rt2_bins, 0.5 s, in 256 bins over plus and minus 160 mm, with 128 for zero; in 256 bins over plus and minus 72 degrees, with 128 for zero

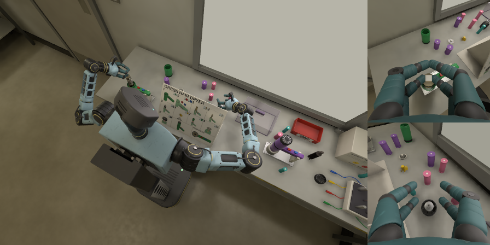R 562 -218 930, 40 69 -60, 86 -50 0, 42, tips 19 -29 131, 19 29 131, -19 29 131, -19 -29 131. L 404 392 1051, 63 -37 -69, -50 -86 0, 0, tips 19 6 126, 19 -5 124, -19 -12 130, -19 12 130. Base. Camera -107 -314 1997, 35 21 -91, 47 -88 -2

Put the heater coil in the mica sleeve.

0 128 128 128 128 128 128 158 128 128 128 128 128 128 128 128 128 128 128 128 128 128 120 128 128 128 255 128 121 124 128 137 122 128 135 123 128 121 123 128 128 128
